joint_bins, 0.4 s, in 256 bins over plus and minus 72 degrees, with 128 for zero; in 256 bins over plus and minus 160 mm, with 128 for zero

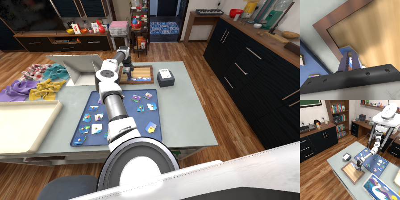R joints -21 93 109 41 74 80 -85, 937 12 41, 0 0 -100, 91 -41 0, 10. Torso joints 627. Base. Camera 243 -16 611, 59 -13 -80, -21 -98 0

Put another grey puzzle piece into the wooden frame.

127 128 128 130 128 127 127 1 128 128 128 128
